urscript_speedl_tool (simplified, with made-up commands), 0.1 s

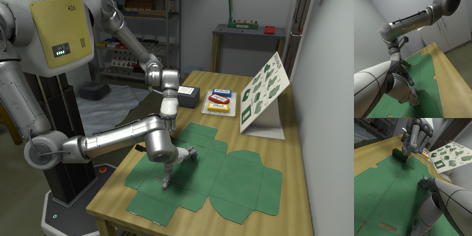R -5 649 640, 2 100 -1, 54 0 84, 104, tips 6 -40 114, 25 143 112, 7 144 112, -12 143 108. L -48 583 798, -1 99 -17, 1 17 99, 0, tips 19 -44 120, 18 -68 123, 7 -47 80, -11 -44 72. Base. Camera 1403, 0 54 84, 100 0 0

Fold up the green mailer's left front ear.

right: speedl(in_tool([-0.001, -0.003, 0.001, 0.00, 0.00, 0.00]), a=5)
right: rq_move(0)
right: set_thumb([0.000, 0.000, 0.000])
right: set_index([0.000, 0.000, 0.000])
right: set_middle([0.000, 0.000, 0.000])
right: set_ring([0.000, 0.000, 0.000])
left: speedl(in_tool([0.030, -0.045, 0.114, -0.08, -0.04, -0.15]), a=5)
left: rq_move(240)
left: set_thumb([-0.004, 0.023, 0.003])
left: set_index([0.000, 0.000, 0.000])
left: set_middle([0.000, 0.000, 0.000])
left: set_ring([0.000, 0.000, 0.000])
set_base([0.000, 0.000, 0.00])
